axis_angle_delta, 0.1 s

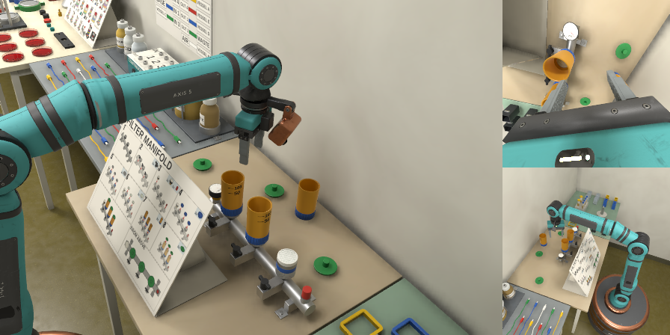R 498 -475 234, -1 1 -100, 97 -25 -1, 74. Base. Camera -437 -614 901, 79 12 -61, 19 -98 5

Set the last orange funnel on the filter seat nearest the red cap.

position: 2.3 -1.1 -1.3; rotation: 0.00 -0.01 1.00 31.5
base: 0.0 0.0 0.0
